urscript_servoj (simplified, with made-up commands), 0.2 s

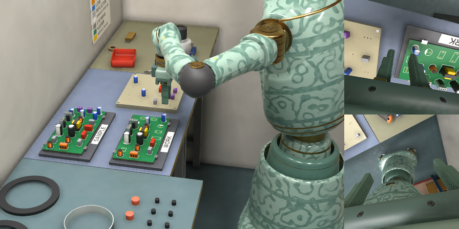R joints 145 36 -89 113 -94 123 -142, 401 -129 301, 0 0 -100, 0 -100 0, 110. L joints 105 75 -89 132 125 -110 -76, 414 311 70, 0 0 -100, -21 98 0, 26. Torso joints 178. Base. Camera -228 1787 953, 33 -80 -51, -92 -39 1
right: servoj([2.5268, 0.6337, -1.5471, 1.9755, -1.6476, 2.1469, -2.4827])
right: rq_move(0)
left: servoj([1.8325, 1.3094, -1.5448, 2.2984, 2.1815, -1.9154, -1.3269])
left: rq_move(194)
set_torso([0.178])
set_base([0.000, 0.000, 0.0000])

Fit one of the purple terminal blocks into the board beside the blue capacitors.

right: servoj([2.5275, 0.6341, -1.5461, 1.9763, -1.6469, 2.1473, -2.4822])
left: servoj([1.8453, 1.1368, -1.5573, 2.2869, 2.1816, -1.9148, -1.1573])
set_base([0.000, 0.000, 0.0001])
